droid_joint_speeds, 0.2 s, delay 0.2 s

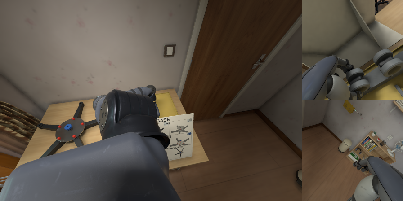R joints -3 124 18 121 101 -55 45, 463 -311 532, 0 0 -100, 100 0 0, 96, tips 15 -12 123, 21 106 124, 4 106 125, -13 107 122, -28 104 102. L joints -31 46 24 86 86 -94 -122, 212 488 72, 0 0 -100, 14 99 0, 40, tips 15 -19 124, 24 -74 125, 6 -74 125, -10 -40 63, -21 -39 56. Torso joints 860. Base. Head 72 48. Camera 75 75 769, 21 63 -74, 95 -32 0

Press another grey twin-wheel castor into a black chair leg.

[0.00, 0.00, 0.00, 0.00, 0.00, 0.00, 0.00, 0.00, 0.000, 0.000, 0.000, 0.000, 0.000, 0.000, 0.000, 0.000, 0.000, 0.000, 0.000, 0.000, 0.000, 0.000, 0.000, -0.64, -0.21, 0.97, 0.10, 0.22, -0.10, 0.19, 0.74, 0.000, 0.000, 0.000, 0.000, 0.000, 0.000, 0.000, 0.000, 0.000, 0.000, 0.000, -0.005, -0.003, 0.000, -0.008, 0.000, 0.000, 0.000, 0.00, 0.00, 0.00]
